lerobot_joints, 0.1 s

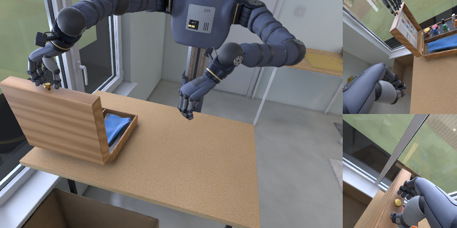R joints 96 13 -113 22 75 -90 98, 730 -369 1193, 5 0 -100, 1 -100 0, 46, tips 15 16 124, 21 77 126, 4 77 126, -12 78 121, -28 80 109. L joints 78 30 -76 79 83 -59 -11, 635 70 1138, 3 2 -100, -55 83 0, 0, tips 14 -40 124, 22 -49 125, 4 -49 125, -13 -51 122, -28 -53 109. Torso joints 860. Base. Camera 1262 139 1569, -80 -16 -58, -26 96 9
{"right_j1.pos": 96.5, "right_j2.pos": 13.4, "right_j3.pos": -112.9, "right_j4.pos": 22.0, "right_j5.pos": 75.2, "right_j6.pos": -90.0, "right_j7.pos": 98.3, "right_grip.pos": 48, "right_thumb_x.pos": 14.7, "right_thumb_y.pos": 16.2, "right_thumb_z.pos": 124.2, "right_index_x.pos": 21.0, "right_index_y.pos": 77.4, "right_index_z.pos": 125.6, "right_middle_x.pos": 4.4, "right_middle_y.pos": 76.9, "right_middle_z.pos": 125.6, "right_ring_x.pos": -12.4, "right_ring_y.pos": 78.1, "right_ring_z.pos": 121.5, "right_little_x.pos": -27.8, "right_little_y.pos": 79.7, "right_little_z.pos": 109.2, "left_j1.pos": 78.0, "left_j2.pos": 30.3, "left_j3.pos": -75.6, "left_j4.pos": 79.3, "left_j5.pos": 83.0, "left_j6.pos": -59.3, "left_j7.pos": -11.0, "left_grip.pos": 0, "left_thumb_x.pos": 13.7, "left_thumb_y.pos": -39.8, "left_thumb_z.pos": 124.2, "left_index_x.pos": 21.5, "left_index_y.pos": -48.8, "left_index_z.pos": 125.1, "left_middle_x.pos": 3.8, "left_middle_y.pos": -49.4, "left_middle_z.pos": 125.3, "left_ring_x.pos": -12.5, "left_ring_y.pos": -50.9, "left_ring_z.pos": 121.8, "left_little_x.pos": -27.7, "left_little_y.pos": -52.7, "left_little_z.pos": 109.2, "t1.pos": 860.5, "forward.pos": 0.0, "left.pos": 0.0, "turn_left.pos": 0.0}

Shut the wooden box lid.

{"right_j1.pos": 96.2, "right_j2.pos": 13.4, "right_j3.pos": -112.8, "right_j4.pos": 21.9, "right_j5.pos": 75.1, "right_j6.pos": -89.7, "right_j7.pos": 98.5, "right_grip.pos": 48, "right_thumb_x.pos": 14.8, "right_thumb_y.pos": 16.7, "right_thumb_z.pos": 125.0, "right_index_x.pos": 20.9, "right_index_y.pos": 77.5, "right_index_z.pos": 125.5, "right_middle_x.pos": 4.4, "right_middle_y.pos": 77.0, "right_middle_z.pos": 125.5, "right_ring_x.pos": -12.4, "right_ring_y.pos": 78.1, "right_ring_z.pos": 121.4, "right_little_x.pos": -27.8, "right_little_y.pos": 79.9, "right_little_z.pos": 109.2, "left_j1.pos": 78.0, "left_j2.pos": 30.3, "left_j3.pos": -75.6, "left_j4.pos": 79.3, "left_j5.pos": 83.0, "left_j6.pos": -59.3, "left_j7.pos": -11.0, "left_grip.pos": 0, "left_thumb_x.pos": 13.9, "left_thumb_y.pos": -43.0, "left_thumb_z.pos": 123.4, "left_index_x.pos": 21.1, "left_index_y.pos": -50.2, "left_index_z.pos": 125.2, "left_middle_x.pos": 3.8, "left_middle_y.pos": -49.9, "left_middle_z.pos": 125.1, "left_ring_x.pos": -12.5, "left_ring_y.pos": -51.0, "left_ring_z.pos": 121.8, "left_little_x.pos": -27.6, "left_little_y.pos": -52.8, "left_little_z.pos": 109.2, "t1.pos": 860.5, "forward.pos": 0.0, "left.pos": 0.0, "turn_left.pos": 0.0}
